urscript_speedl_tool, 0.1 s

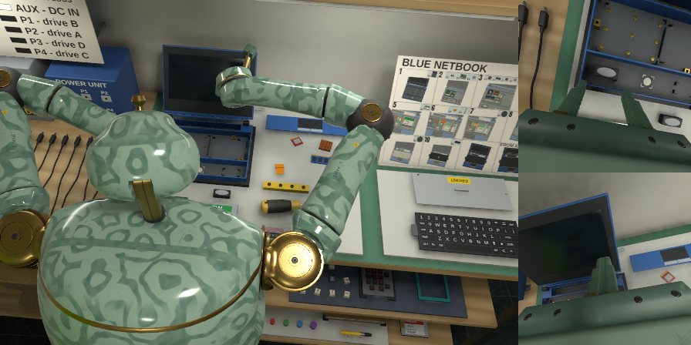R -16 815 882, 5 68 74, 100 0 -8, 0. L -216 940 712, 4 92 40, 100 0 -9, 58. Base. Camera 1842, 3 80 60, 100 -3 0

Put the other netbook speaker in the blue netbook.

speedl(in_tool([-0.205, 0.131, -0.108, 0.10, -0.53, -0.10]), a=5) # right
rq_move(255) # right
speedl(in_tool([-0.016, 0.214, -0.041, 0.02, -0.53, 0.02]), a=5) # left
rq_move(121) # left
set_base([0.000, 0.000, 0.00])
